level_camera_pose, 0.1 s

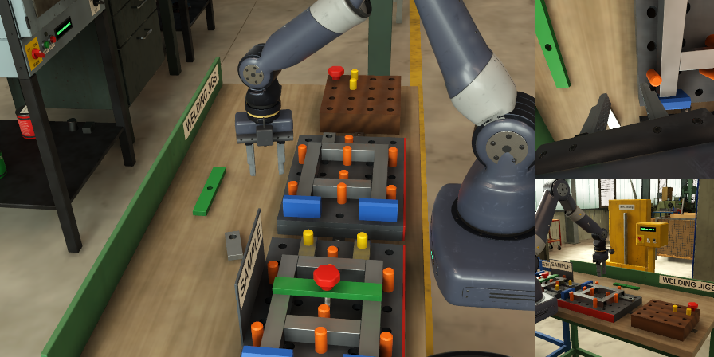R -48 726 1170, -1 100 1, 100 1 3, 46. Base. Camera 842, -3 54 84, 100 6 0
R488681543499600501600501503046 B500500500

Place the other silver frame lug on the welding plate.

R481682532499600501600501507046
